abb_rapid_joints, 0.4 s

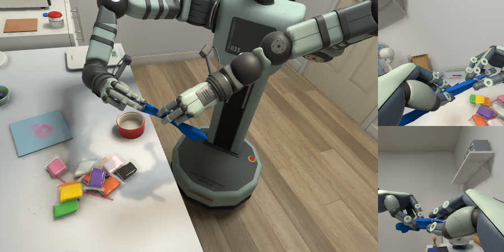R joints 104 47 39 82 -60 -18 -21, 587 -136 257, 6 98 -19, 74 9 67, 6, tips 12 27 106, 21 44 106, 6 45 106, -8 35 51. L joints 132 14 51 100 15 19 4, 588 -76 252, 23 -63 -74, -94 4 -33, 0, tips 15 -34 104, 21 -46 106, 3 -44 106, -8 -36 47. Torso joints 610. Camera 950 95 623, -68 -21 -70, -40 91 11
T_ROB_R: MoveAbsJ [104.1,46.6,39.1,82.4,-60.1,-17.7,-21.4], vmax, fine, tool0;
T_ROB_R: g_MoveTo 5.5;
T_ROB_R: Set_thumb [11.9,26.5,105.9];
T_ROB_R: Set_index [21.3,44.1,106.2];
T_ROB_R: Set_middle [5.5,45.2,105.9];
T_ROB_R: Set_ring [-8.2,34.9,50.7];
T_ROB_L: MoveAbsJ [131.8,14.2,51.1,100.1,15.5,19.1,3.9], vmax, fine, tool0;
T_ROB_L: g_MoveTo 0.0;
T_ROB_L: Set_thumb [15.1,-33.6,104.4];
T_ROB_L: Set_index [20.8,-46.2,106.0];
T_ROB_L: Set_middle [3.4,-43.8,106.1];
T_ROB_L: Set_ring [-8.3,-36.5,46.6];
Set_torso [609.6];

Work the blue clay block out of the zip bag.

T_ROB_R: MoveAbsJ [104.1,46.6,39.1,82.5,-60.1,-17.7,-21.4], vmax, fine, tool0;
T_ROB_R: g_MoveTo 0.0;
T_ROB_R: Set_thumb [13.0,37.8,103.1];
T_ROB_R: Set_index [19.2,39.0,104.1];
T_ROB_R: Set_middle [5.1,40.7,103.8];
T_ROB_R: Set_ring [-8.2,34.9,50.6];
T_ROB_L: MoveAbsJ [131.8,14.1,51.1,100.0,15.6,19.1,4.0], vmax, fine, tool0;
T_ROB_L: g_MoveTo 21.0;
T_ROB_L: Set_thumb [12.0,-21.8,104.2];
T_ROB_L: Set_index [20.0,-56.9,104.7];
T_ROB_L: Set_middle [5.3,-57.1,104.5];
T_ROB_L: Set_ring [-8.2,-33.3,55.6];
